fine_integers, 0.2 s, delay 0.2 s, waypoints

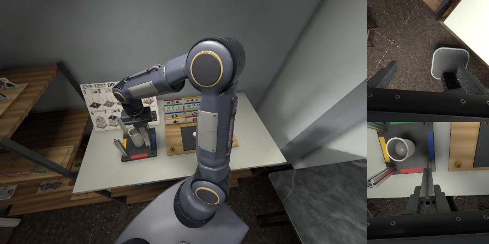R 420 -156 1082, 0 0 -100, -52 -85 0, 22. L 423 331 1173, 0 0 -100, 0 -100 0, 110. Base. Head -42 52. Camera 28 -50 1601, 46 -41 -79, -67 -74 0
42015,-15568,108183,-30217,8468,73,2182,42335,33132,117339,31407,-1,-24,11000,0,0,0,-7365,9070

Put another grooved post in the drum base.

42015,-15568,100683,-30243,8469,-470,1183,42331,33116,117339,31409,0,-15,11000,10,36,5,-7287,9051
